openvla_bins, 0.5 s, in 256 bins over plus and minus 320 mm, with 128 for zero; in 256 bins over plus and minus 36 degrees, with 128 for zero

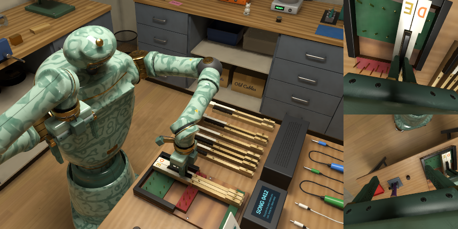R -262 88 813, 0 75 66, 64 -51 57, 110. L 41 202 1041, 1 76 65, 49 -57 66, 9. Base. Camera 1707, -1 -75 -66

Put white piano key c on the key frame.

128 128 128 128 128 128 255 128 126 127 128 128 128 56 128 128 128
